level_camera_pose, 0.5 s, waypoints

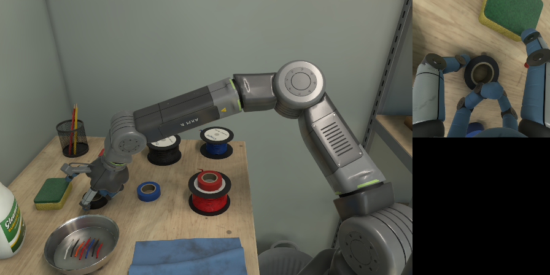R -284 544 626, -47 86 17, 35 0 94, 55, tips 0 -36 147, 86 0 147, -1 36 147, 21 0 95. Camera 561, 0 50 86, 100 -1 0
R429636407453586517535500594055t500500500i500500500m500500500r500500500

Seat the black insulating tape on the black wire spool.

R438624419454586520541500591041t500509497m500487496r500500501
